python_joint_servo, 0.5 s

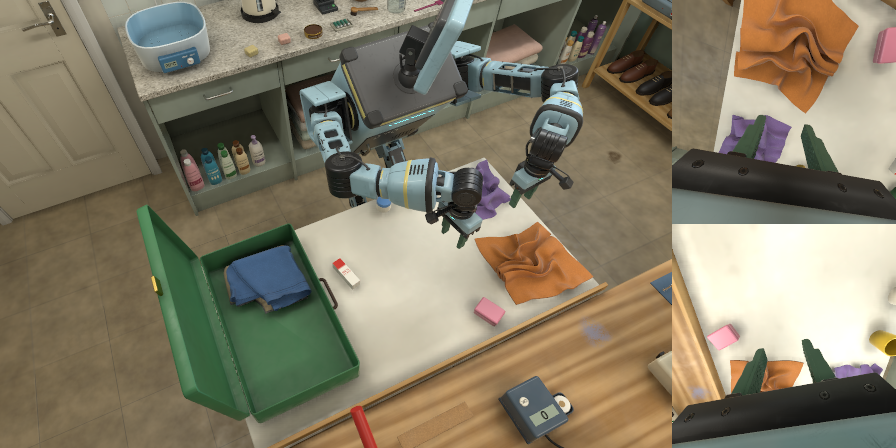R joints 139 20 -91 70 -76 98 -48, 600 -112 193, 0 2 -100, -99 -16 -1, 50. L joints 144 26 -98 80 -70 94 61, 575 133 194, 0 -4 -100, 13 -99 4, 50. Torso joints 320. Base. Camera 1114 -671 1240, -54 23 -81, 42 91 -3
right.servo_j([2.430, 0.342, -1.587, 1.228, -1.332, 1.717, -0.832])
right.gripper.move(0.050)
left.servo_j([2.520, 0.449, -1.705, 1.390, -1.222, 1.633, 1.061])
left.gripper.move(0.050)
torso.move(0.320)
base.move(0.000, 0.000, 0.000)

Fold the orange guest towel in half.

right.servo_j([2.412, 0.295, -1.576, 1.245, -1.325, 1.689, -0.755])
left.servo_j([2.499, 0.514, -1.684, 1.438, -1.269, 1.652, 0.730])
